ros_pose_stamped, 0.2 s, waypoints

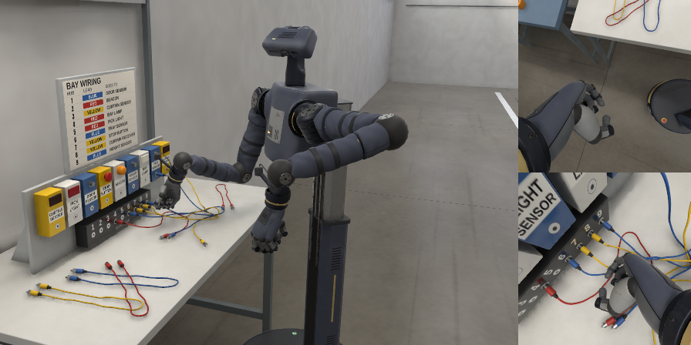R 521 -224 78, 61 32 -72, -24 -79 -56, 11, tips 18 29 107, 17 66 108, 6 43 74, -10 40 66, -22 39 60. L 310 491 209, -50 -21 -84, -84 -12 53, 11, tips 17 -29 107, 18 -65 107, 7 -44 74, -10 -41 66, -21 -39 59. Base. Camera 797 1677 803, -33 -90 -29, -94 34 2
right_pose: {position: {x: 0.5207, y: -0.2242, z: 0.0779}, orientation: {x: -0.904, y: 0.209, z: -0.281, w: 0.243}}
right_gripper: {position: 0.0108}
right_thumb: {thumb_x: 0.0178, thumb_y: 0.0287, thumb_z: 0.1068}
right_index: {index_x: 0.0173, index_y: 0.0659, index_z: 0.1081}
right_middle: {middle_x: 0.0062, middle_y: 0.0431, middle_z: 0.0743}
right_ring: {ring_x: -0.0098, ring_y: 0.0400, ring_z: 0.0660}
right_little: {little_x: -0.0216, little_y: 0.0392, little_z: 0.0595}
left_pose: {position: {x: 0.3102, y: 0.4909, z: 0.2093}, orientation: {x: 0.737, y: -0.615, z: -0.128, w: 0.250}}
left_gripper: {position: 0.0107}
left_thumb: {thumb_x: 0.0175, thumb_y: -0.0287, thumb_z: 0.1067}
left_index: {index_x: 0.0175, index_y: -0.0649, index_z: 0.1074}
left_middle: {middle_x: 0.0066, middle_y: -0.0439, middle_z: 0.0740}
left_ring: {ring_x: -0.0097, ring_y: -0.0405, ring_z: 0.0656}
left_little: {little_x: -0.0211, little_y: -0.0392, little_z: 0.0595}
base: {forward: 0.0000, left: 0.0000, turn_left: 0.000}

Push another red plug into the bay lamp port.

right_pose: {position: {x: 0.5124, y: -0.2017, z: 0.0740}, orientation: {x: -0.939, y: 0.098, z: -0.253, w: 0.213}}
right_gripper: {position: 0.0115}
right_thumb: {thumb_x: 0.0179, thumb_y: 0.0281, thumb_z: 0.1065}
right_index: {index_x: 0.0172, index_y: 0.0655, index_z: 0.1081}
right_middle: {middle_x: 0.0061, middle_y: 0.0432, middle_z: 0.0745}
right_ring: {ring_x: -0.0098, ring_y: 0.0401, ring_z: 0.0659}
right_little: {little_x: -0.0214, little_y: 0.0391, little_z: 0.0598}
left_pose: {position: {x: 0.3095, y: 0.4915, z: 0.2095}, orientation: {x: 0.737, y: -0.615, z: -0.128, w: 0.250}}
left_gripper: {position: 0.0099}
left_thumb: {thumb_x: 0.0167, thumb_y: -0.0293, thumb_z: 0.1060}
left_index: {index_x: 0.0171, index_y: -0.0655, index_z: 0.1068}
left_middle: {middle_x: 0.0066, middle_y: -0.0440, middle_z: 0.0742}
left_ring: {ring_x: -0.0097, ring_y: -0.0406, ring_z: 0.0657}
left_little: {little_x: -0.0209, little_y: -0.0391, little_z: 0.0594}
base: {forward: 0.0002, left: -0.0001, turn_left: -0.001}
